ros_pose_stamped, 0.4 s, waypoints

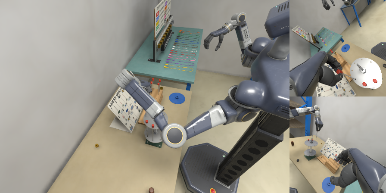R 332 -291 1233, 0 42 -91, 79 55 26, 50, tips 15 14 124, 21 80 125, 4 79 126, -12 80 122, -28 82 109. L 513 264 1144, 0 -3 -100, 0 100 -3, 7, tips 15 -34 124, 23 -55 125, 6 -57 126, -10 -43 56, -22 -42 51. Base. Camera 165 760 1753, 41 -58 -71, -84 -55 -4
right_pose: {position: {x: 0.3320, y: -0.2910, z: 1.2326}, orientation: {x: -0.432, y: -0.876, z: -0.193, w: 0.093}}
right_gripper: {position: 0.0503}
right_thumb: {thumb_x: 0.0149, thumb_y: 0.0142, thumb_z: 0.1245}
right_index: {index_x: 0.0210, index_y: 0.0795, index_z: 0.1252}
right_middle: {middle_x: 0.0040, middle_y: 0.0794, middle_z: 0.1256}
right_ring: {ring_x: -0.0125, ring_y: 0.0799, ring_z: 0.1217}
right_little: {little_x: -0.0276, little_y: 0.0817, little_z: 0.1093}
left_pose: {position: {x: 0.5133, y: 0.2645, z: 1.1438}, orientation: {x: -0.001, y: -1.000, z: 0.016, w: 0.002}}
left_gripper: {position: 0.0069}
left_thumb: {thumb_x: 0.0149, thumb_y: -0.0341, thumb_z: 0.1239}
left_index: {index_x: 0.0233, index_y: -0.0554, index_z: 0.1254}
left_middle: {middle_x: 0.0056, middle_y: -0.0565, middle_z: 0.1256}
left_ring: {ring_x: -0.0103, ring_y: -0.0433, ring_z: 0.0560}
left_little: {little_x: -0.0223, little_y: -0.0420, little_z: 0.0509}
base: {forward: 0.0000, left: 0.0000, turn_left: 0.000}

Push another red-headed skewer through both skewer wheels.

right_pose: {position: {x: 0.3321, y: -0.2909, z: 1.2327}, orientation: {x: -0.432, y: -0.876, z: -0.193, w: 0.093}}
right_gripper: {position: 0.0498}
right_thumb: {thumb_x: 0.0151, thumb_y: 0.0142, thumb_z: 0.1241}
right_index: {index_x: 0.0210, index_y: 0.0788, index_z: 0.1259}
right_middle: {middle_x: 0.0040, middle_y: 0.0793, middle_z: 0.1256}
right_ring: {ring_x: -0.0125, ring_y: 0.0795, ring_z: 0.1217}
left_pose: {position: {x: 0.5133, y: 0.2646, z: 1.0432}, orientation: {x: -0.001, y: -1.000, z: 0.016, w: 0.002}}
left_gripper: {position: 0.0000}
left_thumb: {thumb_x: 0.0154, thumb_y: -0.0491, thumb_z: 0.1190}
left_index: {index_x: 0.0220, index_y: -0.0474, index_z: 0.1224}
left_middle: {middle_x: 0.0056, middle_y: -0.0494, middle_z: 0.1224}
left_ring: {ring_x: -0.0107, ring_y: -0.0427, ring_z: 0.0557}
left_little: {little_x: -0.0217, little_y: -0.0416, little_z: 0.0508}
base: {forward: 0.0000, left: 0.0001, turn_left: 0.000}
